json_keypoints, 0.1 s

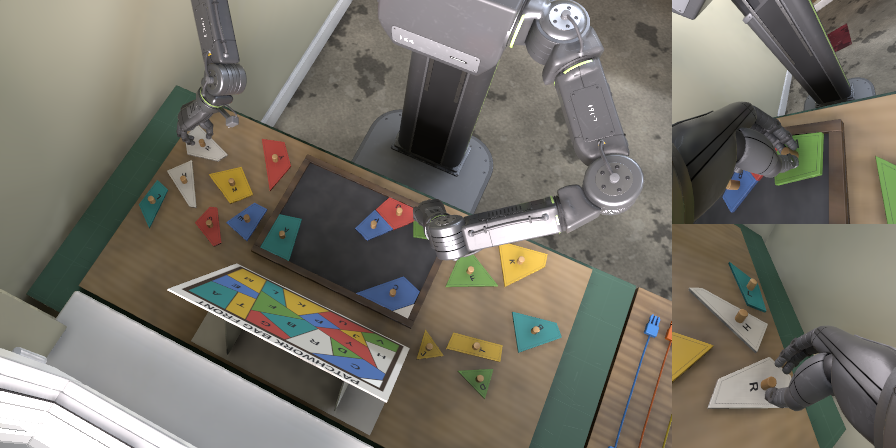R 435 -437 54, 0 0 -100, 66 -75 0, 26, tips 13 20 105, 20 59 106, 5 59 106, -8 33 55, -18 33 50. L 396 142 53, 1 0 -100, 81 59 0, 6, tips 13 -31 105, 20 -48 105, 5 -52 107, -8 -32 52, -18 -34 45. Base. Camera 933 196 1280, -33 -19 -92, -45 89 -1
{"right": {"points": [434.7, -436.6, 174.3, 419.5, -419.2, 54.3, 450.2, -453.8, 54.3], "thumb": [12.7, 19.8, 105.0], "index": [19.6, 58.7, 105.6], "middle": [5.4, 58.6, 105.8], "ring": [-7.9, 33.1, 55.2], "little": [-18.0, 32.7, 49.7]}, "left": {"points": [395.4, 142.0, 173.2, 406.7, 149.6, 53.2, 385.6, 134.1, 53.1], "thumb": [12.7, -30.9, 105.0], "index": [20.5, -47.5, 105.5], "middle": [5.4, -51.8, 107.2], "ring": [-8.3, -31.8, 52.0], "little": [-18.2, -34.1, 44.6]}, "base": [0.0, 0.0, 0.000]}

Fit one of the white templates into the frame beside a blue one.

{"right": {"points": [434.6, -437.1, 171.2, 420.3, -420.7, 51.2, 449.2, -453.3, 51.2], "thumb": [12.7, 23.3, 105.0], "index": [19.6, 55.8, 105.6], "middle": [5.4, 55.6, 105.8], "ring": [-7.9, 33.1, 54.6], "little": [-17.8, 32.8, 49.1]}, "left": {"points": [395.7, 145.5, 172.4, 404.2, 148.7, 52.4, 388.1, 136.9, 52.6], "thumb": [12.8, -38.4, 102.8], "index": [19.1, -45.2, 105.0], "middle": [5.3, -47.1, 105.6], "ring": [-8.4, -31.8, 52.2], "little": [-18.0, -34.2, 44.4]}, "base": [0.1, -0.1, 0.000]}
